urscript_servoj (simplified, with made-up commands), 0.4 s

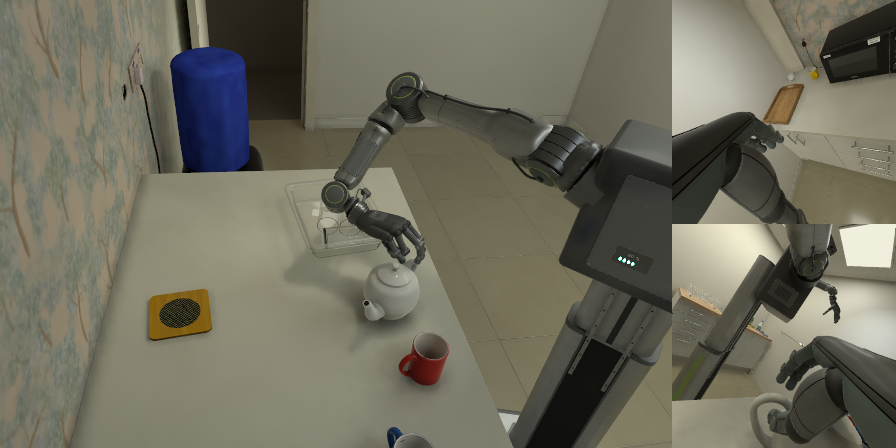R joints -43 83 99 153 -85 -127, 172 -509 107, -7 59 -81, -1 81 59, 38, tips 18 29 148, 28 85 149, 7 85 149, -12 48 78, -25 46 71. L joints 21 136 124 119 -53 37, 446 406 532, 0 0 -100, -100 0 0, 114, tips 18 13 147, 25 -124 148, 5 -124 149, -15 -125 145, -33 -123 122. Torso joints 931. Camera 1137 -98 994, -66 -44 -61, -59 80 6
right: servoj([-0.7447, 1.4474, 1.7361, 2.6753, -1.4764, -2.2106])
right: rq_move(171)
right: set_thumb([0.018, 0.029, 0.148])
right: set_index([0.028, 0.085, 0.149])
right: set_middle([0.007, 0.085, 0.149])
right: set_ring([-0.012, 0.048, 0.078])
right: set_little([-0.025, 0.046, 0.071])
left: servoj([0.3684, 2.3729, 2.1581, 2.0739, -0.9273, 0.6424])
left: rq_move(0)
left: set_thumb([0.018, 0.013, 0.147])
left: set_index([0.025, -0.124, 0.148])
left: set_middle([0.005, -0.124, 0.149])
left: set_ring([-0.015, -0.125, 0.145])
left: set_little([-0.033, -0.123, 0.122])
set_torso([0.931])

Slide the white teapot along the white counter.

right: servoj([-0.7550, 1.4344, 1.7551, 2.6611, -1.4365, -2.2054])
right: rq_move(224)
right: set_thumb([0.019, 0.051, 0.142])
right: set_index([0.027, 0.075, 0.147])
right: set_middle([0.007, 0.074, 0.145])
right: set_ring([-0.012, 0.049, 0.075])
right: set_little([-0.025, 0.047, 0.068])
